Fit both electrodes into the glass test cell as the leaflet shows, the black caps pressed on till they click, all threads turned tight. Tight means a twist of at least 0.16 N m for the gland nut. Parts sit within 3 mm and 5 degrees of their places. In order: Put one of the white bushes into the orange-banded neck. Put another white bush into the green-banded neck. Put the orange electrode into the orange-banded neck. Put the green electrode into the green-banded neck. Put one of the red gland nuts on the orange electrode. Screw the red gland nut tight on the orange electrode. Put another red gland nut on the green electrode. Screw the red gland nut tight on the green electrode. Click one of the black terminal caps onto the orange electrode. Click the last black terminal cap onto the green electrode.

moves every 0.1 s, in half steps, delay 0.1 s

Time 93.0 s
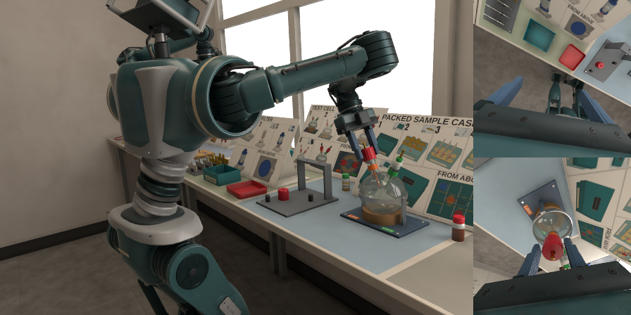C513 R594564507523591464587497549046e578497454 L477519594500600500573500431110e406483605

R500500500476398540500
R500498502476396540500
R500500500474396541500
R500500500474396541500
R500500500474396541500
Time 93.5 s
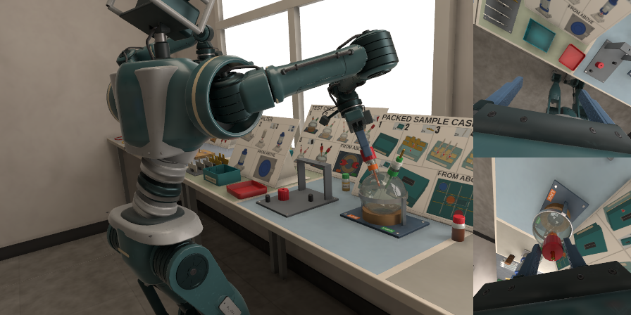C513 R594564507523591464509535593046e578497454 L477519594500600500573500431110e406483605

R500500500474394541500e500496498
R500500500474394541500
R500498502475396543500
R500500500475396543500
R500500500474396541500
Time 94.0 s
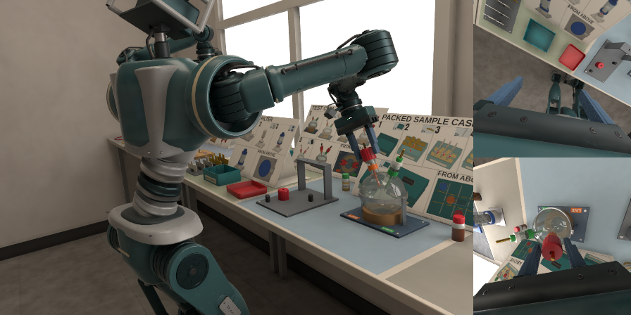C513 R594564507522591464416536540046e578497454 L477519594500600500573500431110e406483605

R500500500476396540500e498494502
R500498500474394541500
R500498500474396541500
R500500500474396541500
R500502500475396543500
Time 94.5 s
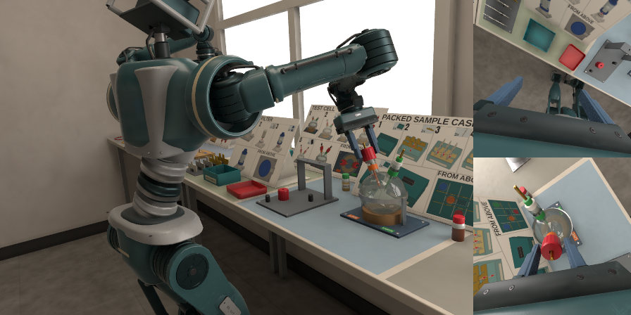C513 R594564507523591464415501448046e578496454 L477519594500600500573500431110e406483605

R500500500475394543500
R500500500474396541500
R500498500474394541500e498494502
R500500500475394543500
R500498502475394543500
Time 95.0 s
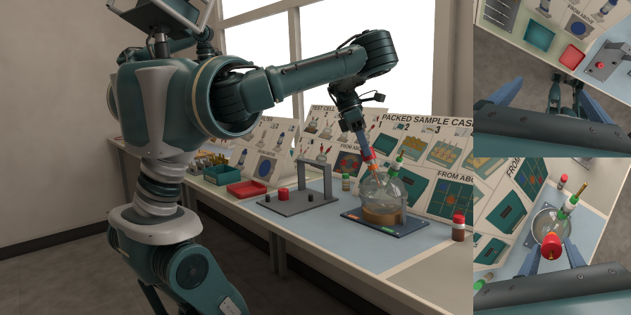C513 R594564507523591464487466407046e578496454 L477519594500600500573500431110e406483605

R500500500474396541500
R500500500474396541500
R500500500474396541500
R500500500474396541500
R500500500474396541500e498494502
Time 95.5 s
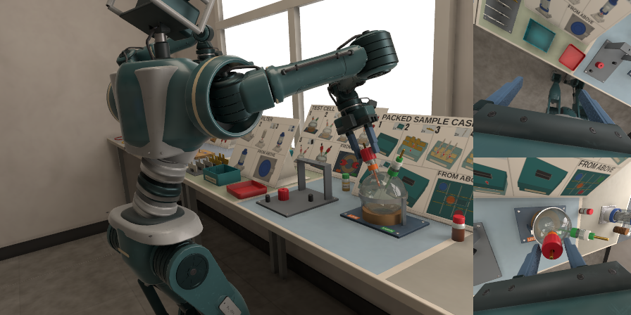C513 R594564507523591464576460448046e578497454 L477519594500600500573500431110e406483605

R500500500481418533500
R500498500491458516500
hold
R500500500
R500500502500500500460
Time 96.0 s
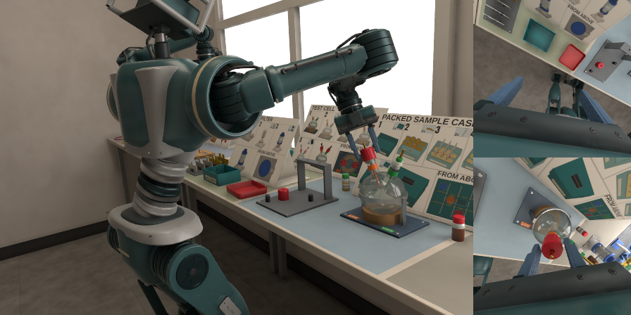C513 R594563507523591465594470484046e578496454 L477519594500600500573500431110e406483605

R498500500500500500460
R498500500500500500460
R498500500500500500490
R498500500504524491490
R498500500515564476490
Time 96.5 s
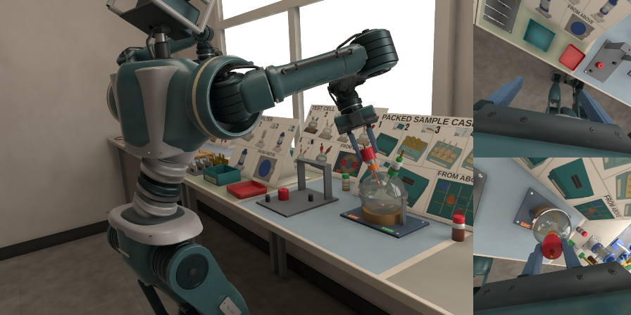C513 R594563507523591464590467473036e578496454 L477519594500600500573500431110e406483605

R498500498523592464500
R498502498526604459500
R498502500526606459500e500496498
R498502500526604461500
R498500500526606459500
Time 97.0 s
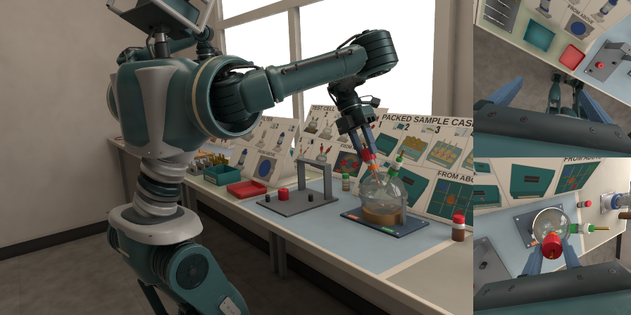C513 R594564507523590464527458413036e578496454 L477519594500600500573500431110e406483605

R498500498528606459500
R498500498528606459500e499498496
R498500498528606459500
R498500498528606459500
R498500498528606459500
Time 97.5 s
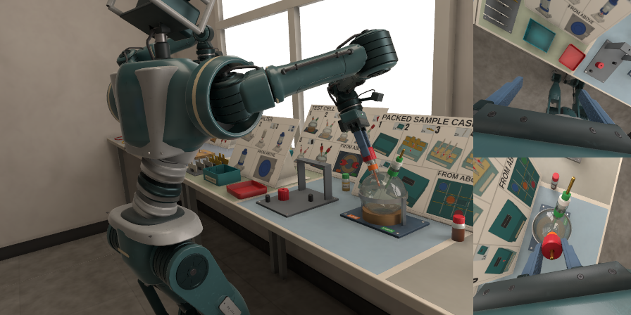C513 R594564507523590463426492433036e578496454 L477519594500600500573500431110e406483605

R498500498528604459500e500496498
R498500498528606459500
R498500498528606459500
R498500498528606459500
R498500498527606457500
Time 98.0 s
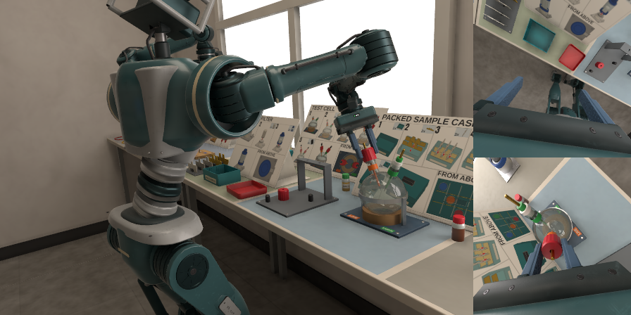C513 R594564507523591464405529512036e578496454 L477519594500600500573500431110e406483605

R498500498526606459500e499496496
R498500498526606459500
R498500498526606459500
R498500498526606459500
R498500498526606459500
